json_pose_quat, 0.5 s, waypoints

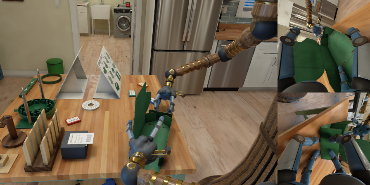R 512 -278 35, 18 77 -62, 79 25 55, 52, tips 0 -36 178, 36 -1 179, 0 36 178, -35 0 178. L 607 31 106, -23 -96 -18, -86 29 -43, 195, tips 0 111 179, 110 0 179, -1 -110 179, -102 0 181. Base. Camera 663 790 748, 0 -88 -48, -100 -3 5
{"right": {"position": [0.512, -0.278, 0.035], "rotation": [0.120, -0.442, -0.783, -0.421], "gripper": 0.052, "thumb": [0.000, -0.036, 0.178], "index": [0.036, -0.001, 0.179], "middle": [0.000, 0.036, 0.178], "ring": [-0.035, 0.000, 0.178]}, "left": {"position": [0.607, 0.031, 0.106], "rotation": [0.402, 0.326, -0.694, 0.500], "gripper": 0.195, "thumb": [0.000, 0.111, 0.179], "index": [0.110, 0.000, 0.179], "middle": [-0.001, -0.110, 0.179], "ring": [-0.102, 0.000, 0.181]}, "base": [0.000, 0.000, 0.000]}

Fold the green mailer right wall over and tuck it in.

{"right": {"position": [0.517, -0.258, 0.029], "rotation": [0.098, -0.461, -0.814, -0.340], "gripper": 0.055, "thumb": [0.000, -0.037, 0.179], "index": [0.037, 0.001, 0.179], "middle": [0.001, 0.037, 0.179], "ring": [-0.038, 0.000, 0.179]}, "left": {"position": [0.606, 0.029, 0.095], "rotation": [0.413, 0.335, -0.689, 0.493], "thumb": [0.000, 0.109, 0.179], "index": [0.110, 0.000, 0.178], "middle": [0.000, -0.110, 0.179], "ring": [-0.152, 0.009, 0.150]}, "base": [0.000, 0.000, 0.001]}
